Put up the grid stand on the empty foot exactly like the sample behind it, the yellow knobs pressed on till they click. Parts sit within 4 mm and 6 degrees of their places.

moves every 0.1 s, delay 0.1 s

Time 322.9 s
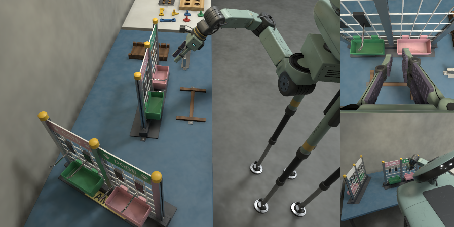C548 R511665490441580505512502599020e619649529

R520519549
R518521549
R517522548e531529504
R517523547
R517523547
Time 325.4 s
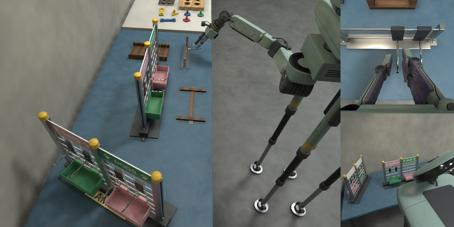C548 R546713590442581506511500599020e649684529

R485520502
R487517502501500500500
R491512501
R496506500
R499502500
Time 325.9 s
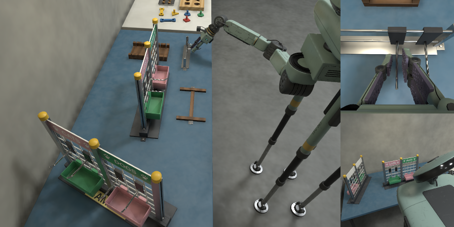C548 R539721591442581507511500599020e643687529

hold
R500500500500500500480
hold
hold
hold
hold
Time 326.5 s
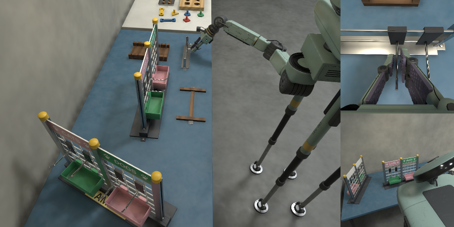C548 R539722591442581507511500599005e643687529

hold
hold
hold
R500498500
R500488500
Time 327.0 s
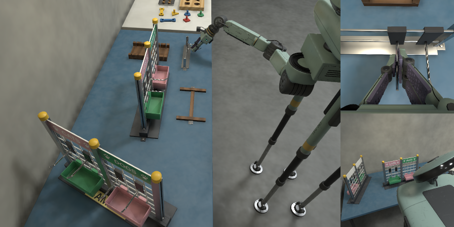C548 R539722591442581507511500599003e643687529

R501477497
R504472488500501499500
R507472478499501498500
R507471467499501498500
R505470459499501499500e519493498
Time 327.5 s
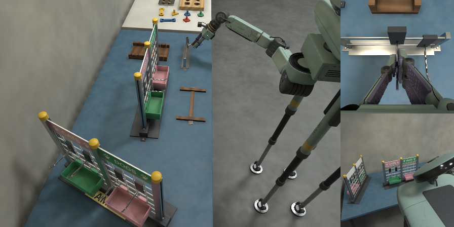C548 R541711586443582508513500599003e647682530

R500471453499501499500e513493499
R494474452
R487478451
R483480452
R479483453499499499500
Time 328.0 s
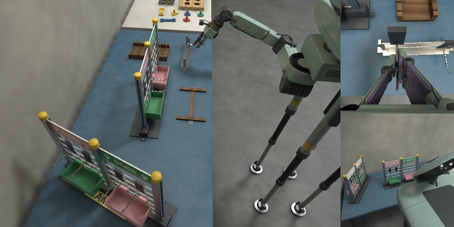C548 R539696562444583508514500599003e653677529

R475484453
R472485453499499500500
R472486454
R472487457500499500500
R470486456
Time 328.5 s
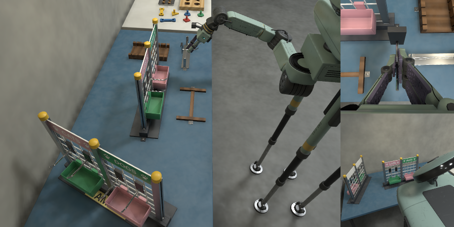C548 R526688537445583507514501599003e644670531

R469486456500499500500
R468485456
R469486459
R469486459500499500500
R469486459
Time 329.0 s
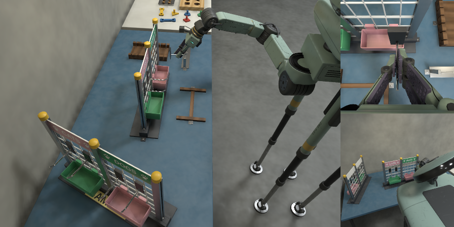C548 R509680514445583507512500599003e625660531

R469485461
R472488469500500500500
R478492478
R488496489500500500500
R496498497
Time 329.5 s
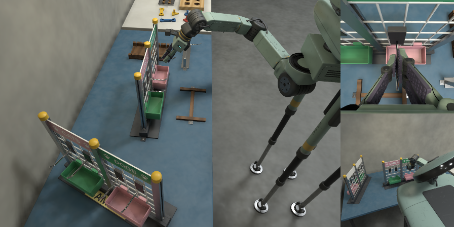C548 R494674496446584506512500599003e605652526

hold
hold
R499501500500500502500e500506501
R498501500500501504500
R499501500500501504500
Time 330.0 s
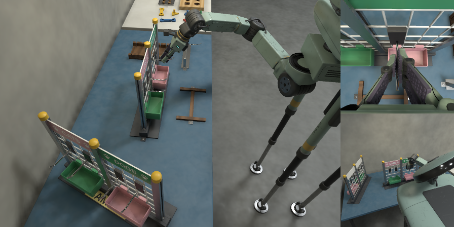C548 R492673495445583506512500599003e604652526

hold
hold
hold
R495500500
R490501501
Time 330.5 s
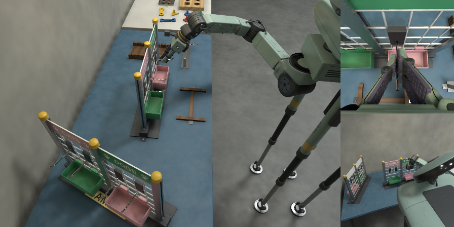C548 R492673495442581507513500599003e605654527

R489502501
R491504501
R495506501
R499508500500500501500
R501508500500500502500
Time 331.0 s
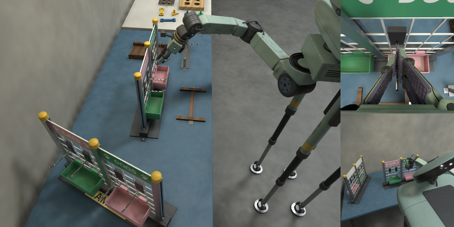C548 R488675496442581507513500599003e602654525

R501508500500500503500
R500505500
R500502500500500501500
hold
hold
R500501500500500500514
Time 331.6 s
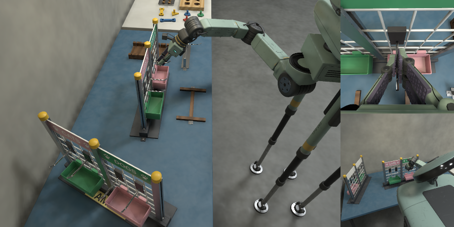C548 R488678496439579507513501599003e604657527

hold
hold
hold
hold
hold
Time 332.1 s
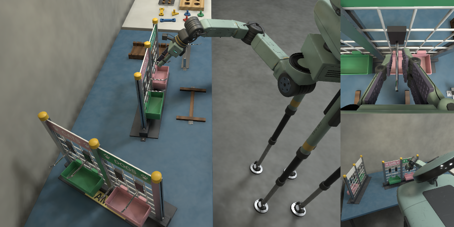C548 R488678496439579507513501599020e604657527

R504494499
R512484499
R519477500
R522477504
R525480513
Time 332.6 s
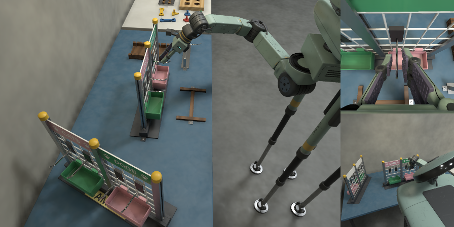C548 R494671496439579507513501599020e607654527

R528485526500500499500
R531490536
R530496540
R529502544
R526508546
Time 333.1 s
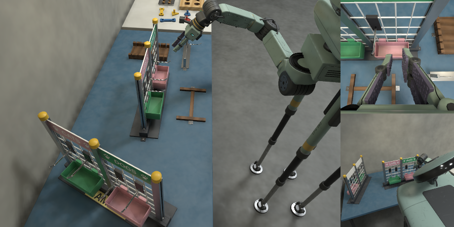C548 R509665512440579507513501599020e623654531

R523512545
R521517546500500499500
R519520546
R518522545
R518524546
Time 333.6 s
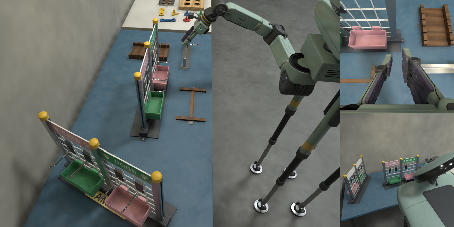C548 R522675539440580507512501599020e640666532

R517524545
R517524544
R517524544500500499500
R517524544
R517523544
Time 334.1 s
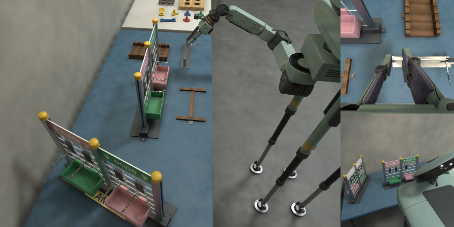C548 R532688563441580506512501599020e647674531

R517524543
R517524544501500499500
R517525545
R516524543
R516525543
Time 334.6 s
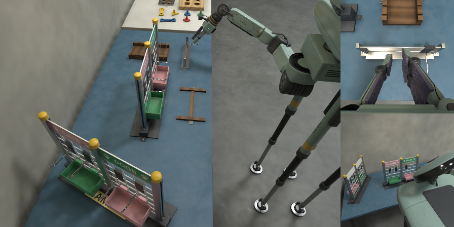C548 R540700584441581506511501599020e647678530

R515524542
R513523539501500499500
R509519530
R505513519
R502506508
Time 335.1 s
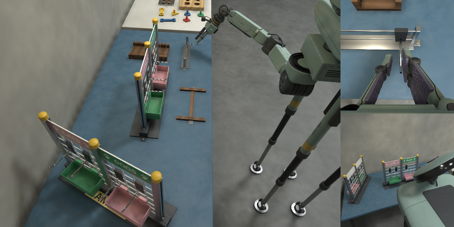C548 R548712604442581506511501599020e639679531

hold
hold
R493508501
R487517502
R485520501
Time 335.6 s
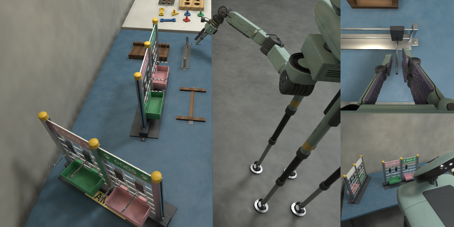C548 R545716605442581506511500599020e636681531

R488517501
R492511501
R496506501
hold
R499500500
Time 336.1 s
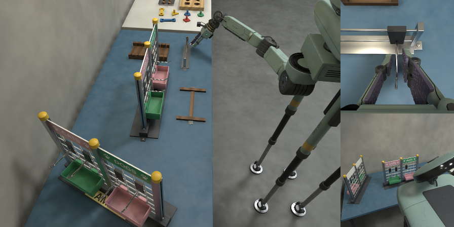C548 R541722605442581507511500599020e633682531

R499500500500500500480
hold
hold
hold
hold
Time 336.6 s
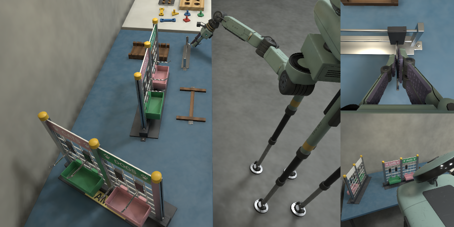C548 R541722605442581507511500599004e632682531

hold
R500498500
R501488499
R501478497
R503473489
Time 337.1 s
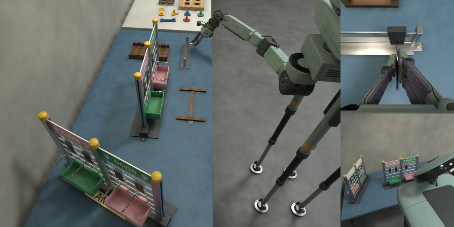C548 R541719605442581507511500599003e633681531

R505474479500501499500e520499500
R507472468
R506471461500501499500
R503471457
R498472455500500499500
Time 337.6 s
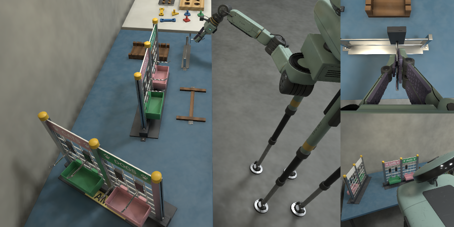C548 R544703590444582509514498599003e644680530

R492475453
R486478454
R480480455
R476482457
R472484457
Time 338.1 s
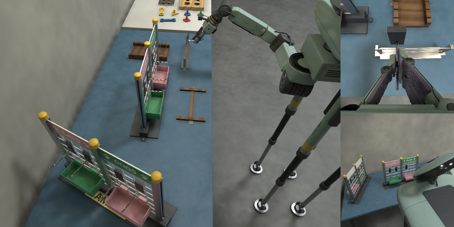C548 R537691566444582509514498599003e650675530

R470486458500499500500
R469487459
R469487460499499500500
R467486459
R468486460499499500500
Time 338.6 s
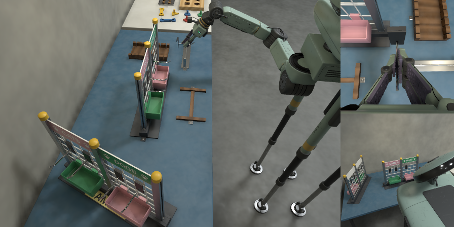C548 R520683544444583508513499599003e639669532

R468486459
R468487460500499499500
R467487461
R468488463499500499500
R473490470
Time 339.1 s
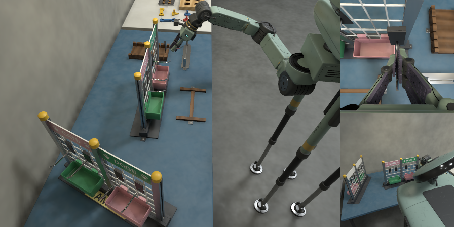C548 R502676523446584507511499599003e621660531

R478492478
R488496489
R495498497
hold
hold
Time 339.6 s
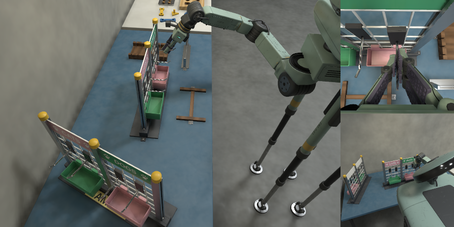C548 R495673515446584507512500599003e610655528

R495500500
R490500501
R489502501
R492504501
R496506501
